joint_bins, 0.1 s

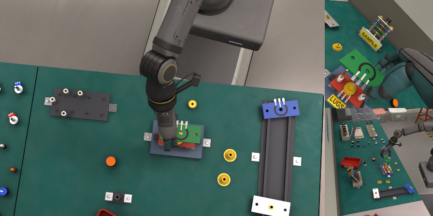R joints -9 5 -18 106 34 39 -41, 513 12 143, -1 12 -99, 97 24 2, 39, tips 13 13 104, 18 64 105, 3 64 105. Torso joints 430. Base. Camera 703 50 1344, -20 -6 -98, -27 96 -1

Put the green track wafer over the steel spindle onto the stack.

128 128 128 129 129 128 127 74 128 128 128 128 128 128 128 128 128 128 128 128 128
